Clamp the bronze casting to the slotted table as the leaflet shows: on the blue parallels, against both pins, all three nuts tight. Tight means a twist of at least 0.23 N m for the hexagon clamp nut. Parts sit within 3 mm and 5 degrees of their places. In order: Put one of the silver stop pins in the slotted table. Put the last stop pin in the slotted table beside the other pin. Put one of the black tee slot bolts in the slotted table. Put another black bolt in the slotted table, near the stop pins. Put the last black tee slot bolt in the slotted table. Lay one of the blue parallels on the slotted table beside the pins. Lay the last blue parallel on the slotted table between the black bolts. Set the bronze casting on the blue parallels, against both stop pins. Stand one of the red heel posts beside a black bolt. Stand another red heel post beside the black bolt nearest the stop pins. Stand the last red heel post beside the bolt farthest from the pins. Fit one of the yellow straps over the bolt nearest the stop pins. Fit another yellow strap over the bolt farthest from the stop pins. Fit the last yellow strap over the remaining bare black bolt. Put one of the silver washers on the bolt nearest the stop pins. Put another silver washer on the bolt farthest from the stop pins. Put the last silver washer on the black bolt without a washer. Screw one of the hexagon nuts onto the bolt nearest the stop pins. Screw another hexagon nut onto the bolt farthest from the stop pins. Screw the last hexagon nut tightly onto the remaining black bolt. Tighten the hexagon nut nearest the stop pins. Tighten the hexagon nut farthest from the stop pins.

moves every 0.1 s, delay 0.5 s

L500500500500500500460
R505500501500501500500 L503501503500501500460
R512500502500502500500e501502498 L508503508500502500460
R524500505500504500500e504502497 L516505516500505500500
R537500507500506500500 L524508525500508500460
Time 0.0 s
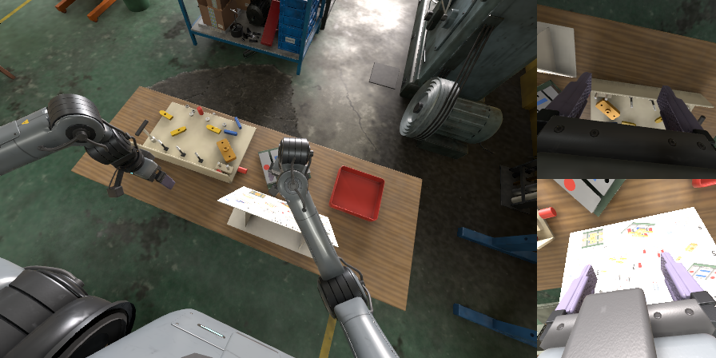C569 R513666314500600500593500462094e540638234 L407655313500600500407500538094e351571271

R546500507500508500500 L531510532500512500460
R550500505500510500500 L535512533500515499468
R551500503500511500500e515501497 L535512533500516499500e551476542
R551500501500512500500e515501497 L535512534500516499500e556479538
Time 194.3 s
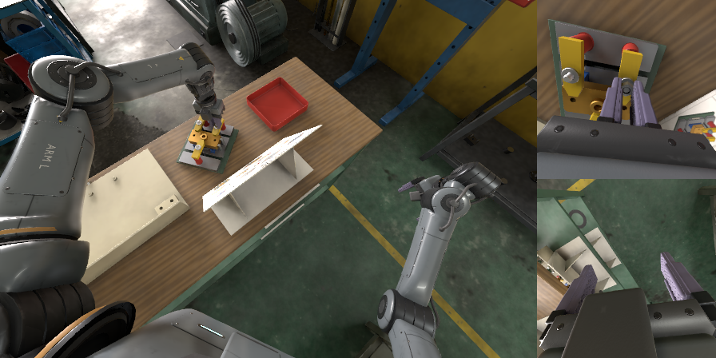C569 R618666289500600500535500406094e577638215 L447672372500600500594500465016e418568312

L500500500500553500500
L500500500500532500500
L500500500500511500500
hold
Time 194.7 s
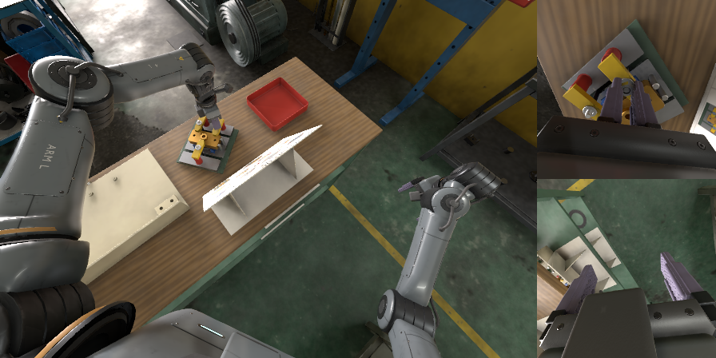C569 R618666289500600500535500406094e577638215 L447672372500600500534500406016e418568312

hold
L500500500500500500510
L500500500500500500509
hold
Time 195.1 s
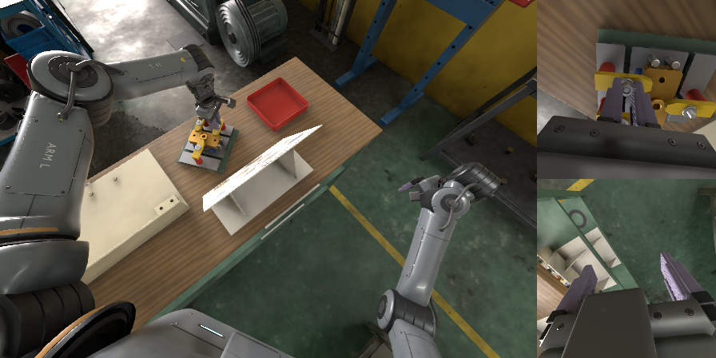C569 R618666289500600500535500406094e577639215 L447672372500600500464500407016e418567312

hold
L500500500500496500500
L500500500500476500500
L500500500500454500500
L500500500500445500500
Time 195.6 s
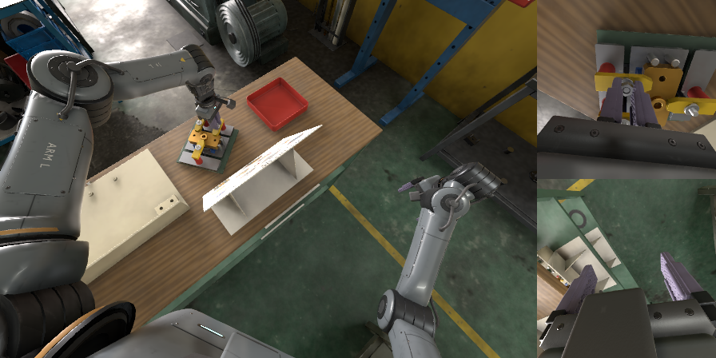C569 R618666289500600500535500406094e577639215 L447672372500600500462500407016e418566312

L500500500500444500500
L500500500500443500500
L500500500500443500500
L500500500500443500500
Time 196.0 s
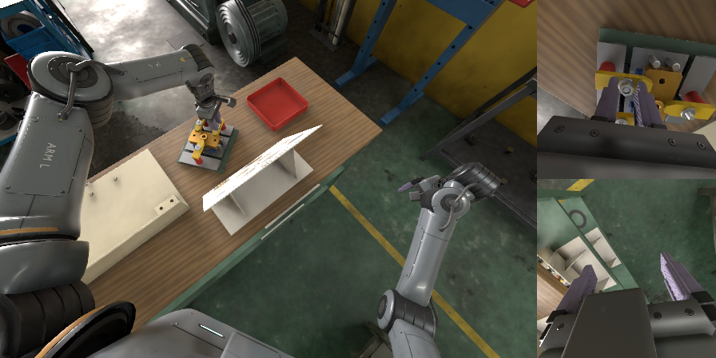C569 R618666289500600500535500406094e577639215 L447672372500600500477500403025e418567312

L500500500500444500500
L500500500500444500500
L500500500500443500500
L500500500500443500500e500505499
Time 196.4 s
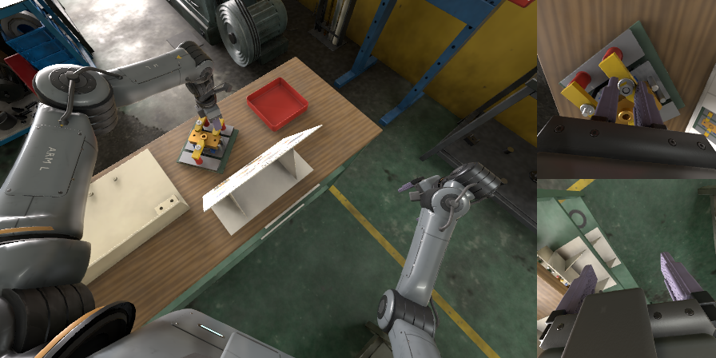C569 R618666289500600500535500406094e577639215 L447672372500600500549500413025e416572312

L500500500500443500500e501501501
L500500500500443500500e501500501
L500500500500444500500e501500501
L500500500500443500500
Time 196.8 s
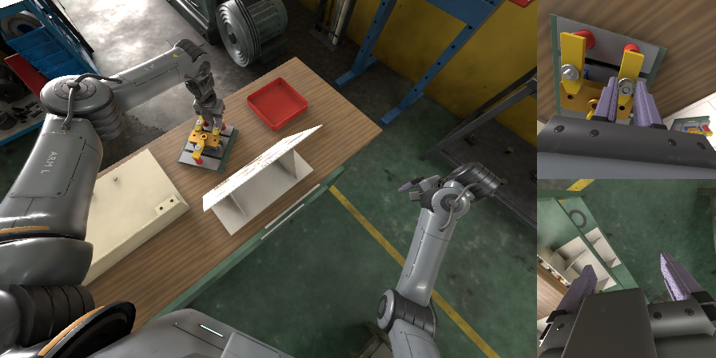C569 R618666289500600500535500406094e577639215 L447672372500600500600500493025e415577311

L500500500500443500500e500500499
L499500499500443500500e500497501
L500500500500444500500e501499501
L500501500500444500500e501500500
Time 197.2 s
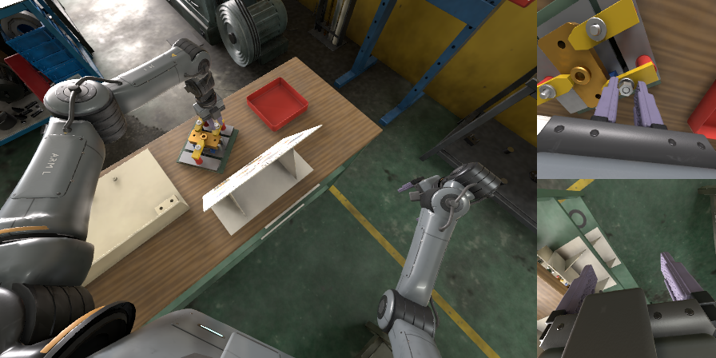C569 R618666289500600500535500406094e577638215 L447672372500600500569500572025e415578311

L500500500500443499500
L501499500500443499500e498500499
L500500499500443500500e500497501
L501499501500443500500
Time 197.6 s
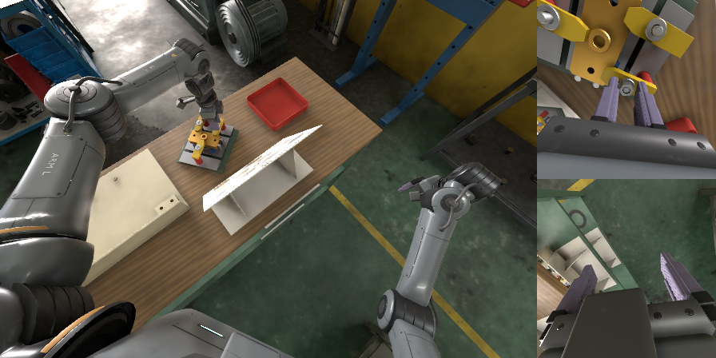C569 R618666289500600500535500406094e577639215 L447672372500600500500500600025e415578311

L500501500500447500500e501500501
L499501499500467500500
L500499500500489500500
hold
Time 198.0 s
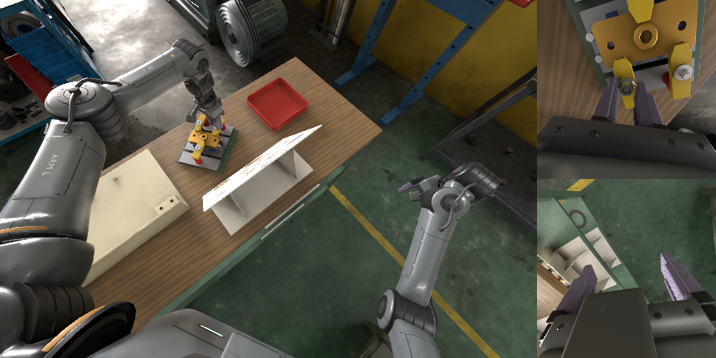C569 R618666289500600500535500406094e577638215 L447672372500600500417500556025e415579311

hold
L500500500500500500475
hold
hold
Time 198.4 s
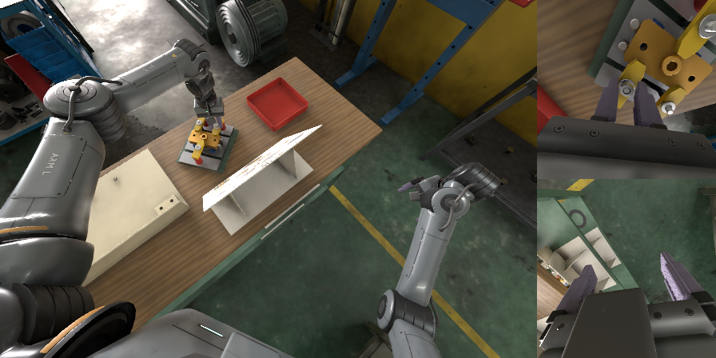C569 R618666289500600500535500406094e577639215 L447672372500600500400500491025e415578311

hold
hold
hold
L500500500500504500500
L500500500500524500500
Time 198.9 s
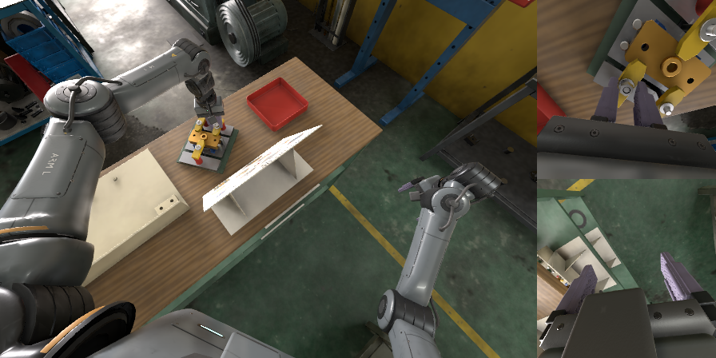C569 R618666289500600500535500406094e577638215 L447672372500600500401500486025e415578311

L500500500500546500500
L500500500500555500500e502490503
L500500500500556500500
L500500500500557500500
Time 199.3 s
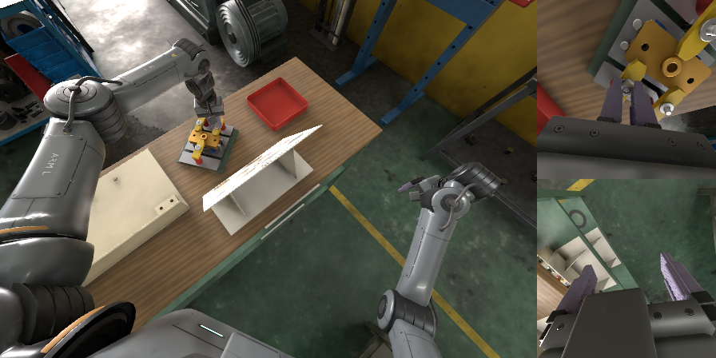C569 R618666289500600500535500406094e577638215 L447672372500600500401500487016e415578311

L500500500500557500500e503490502
L500500500500557500500
L500500500500557500500
L500500500500557500500
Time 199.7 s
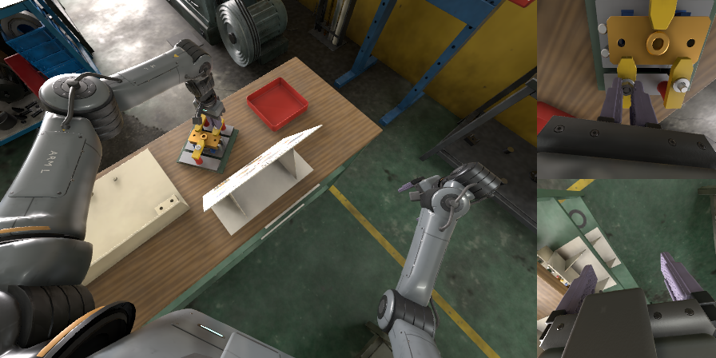C569 R618666289500600500535500406094e577638215 L447672372500600500415500553016e416576311

L500500501500556500500
L500500500501556500500e500497501
Re500500500 L500500500501557500500e498501500
L500501501500557500500e500502500
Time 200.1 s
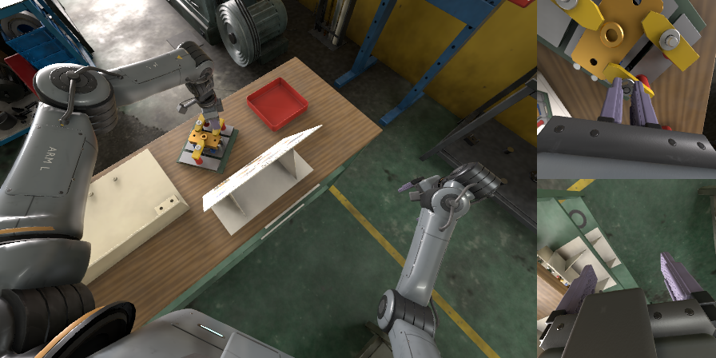C569 R618666289500600500535500406094e577639215 L447672372500600500486500599016e417572312

L500500500500557500500e499502501
L500500500501557500500e498499500
L500500500500557500500e501498500
L500500501500557500500e501499500
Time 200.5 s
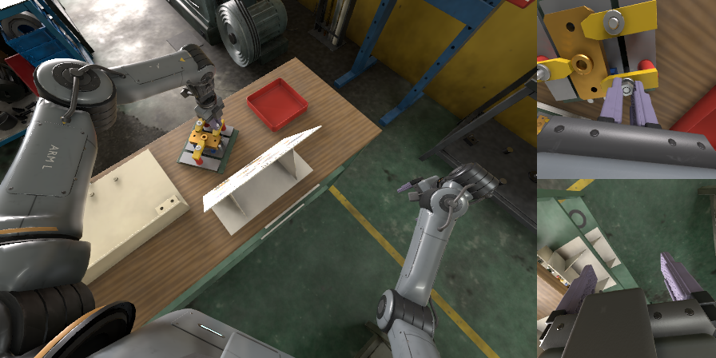C569 R618667289500600500535500406094e577639215 L447673372500600500566500575016e418570312

L500500500500557500500e499502500
L500500500500557500500
L500500500500557500500e500499501
L500500500500557500500e499502500
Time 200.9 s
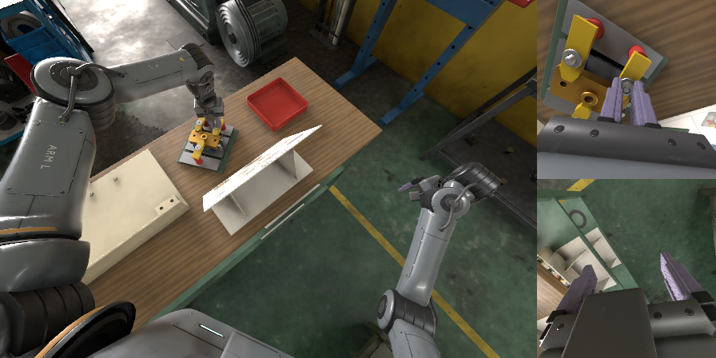C569 R618666289500600500535500406094e577638215 L447672372500600500600500497016e418569312

L500500500500556500500e499501500
L500500500500556500500
L500500500500553500500
L500500500500533500500
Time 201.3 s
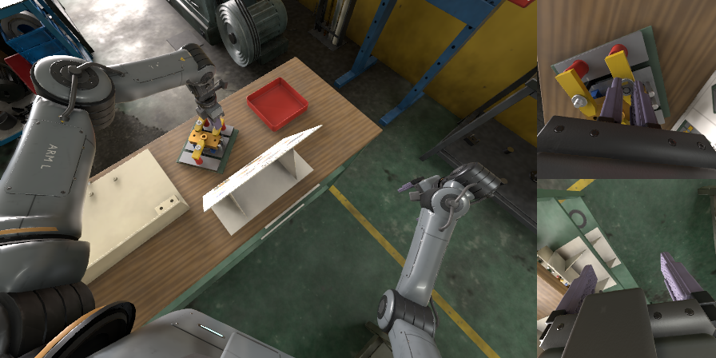C569 R618666289500600500535500406094e577639215 L447672372500600500570500429016e418569312

L500500500500511500500
hold
hold
L500500500500500500510
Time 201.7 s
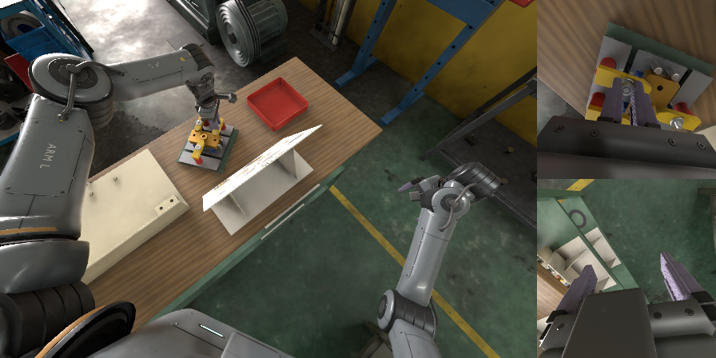C569 R618666289500600500535500406094e577638215 L447672372500600500481500402016e418568312

L500500500500500500509
hold
hold
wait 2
L500500500500487500500
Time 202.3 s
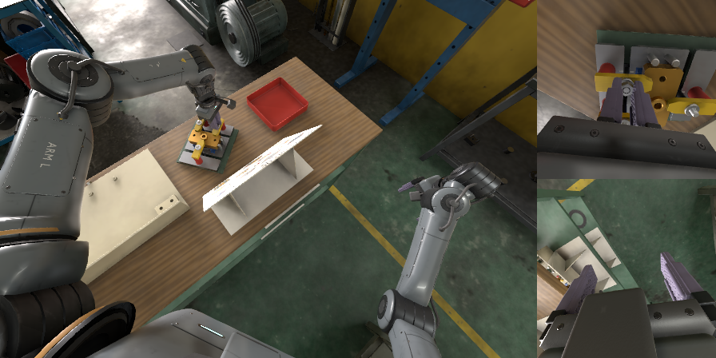C569 R618666289500600500535500406094e578638215 L447672372500600500462500408016e419566312

L500500500500464500500
L500501500500448500500
L500500500500444500500
L500500500500444500500
L500500500500443500500
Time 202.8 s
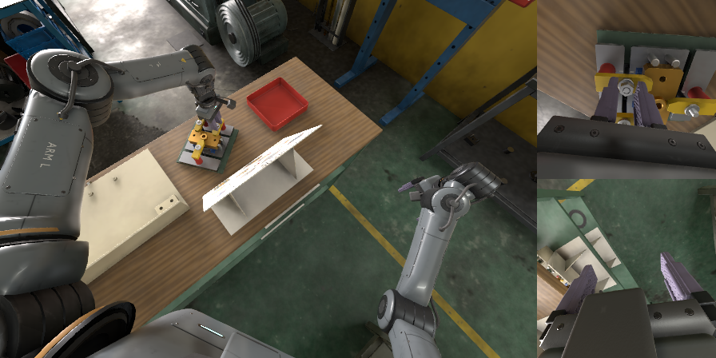C569 R618666289500600500535500406094e577638215 L447672372500600500462500407025e419566312

L500500500500443500500
L500500500500443500500
L500500501500443500500
L500500500500444500500
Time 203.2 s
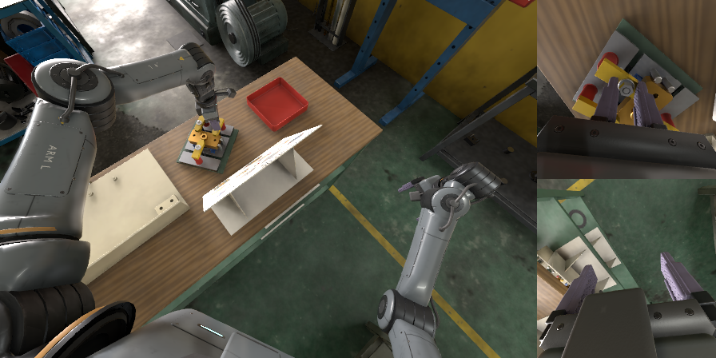C569 R618666289500600500535500406094e578638215 L447672372500600500519500402025e417570312

L500500500500444500500
L500501500500443500500e499504498
L500500500500443500500
L500500500500443500500e500500501
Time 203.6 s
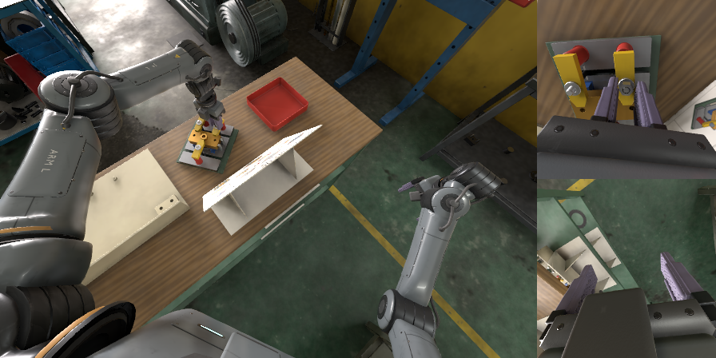C569 R618666289500600500535500406094e577638215 L447672372500600500588500452025e416575311

L500500500500443500500e500498501
L500499500500443500500
L500500500500443500500e501500501
L500501499500443500500e501497502
